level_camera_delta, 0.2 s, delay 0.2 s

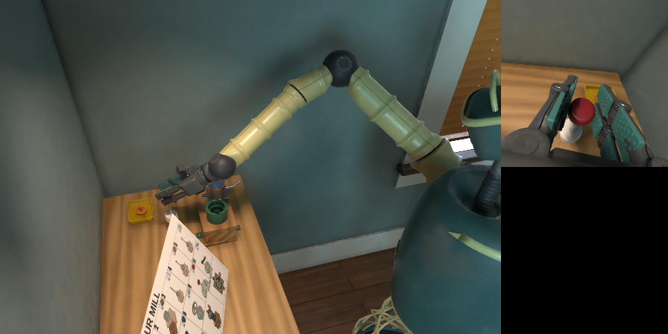R -287 920 975, -85 53 2, 2 0 100, 32. Base. Camera 1099, 0 64 77, 100 0 0

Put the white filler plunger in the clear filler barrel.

R548443564501510500491
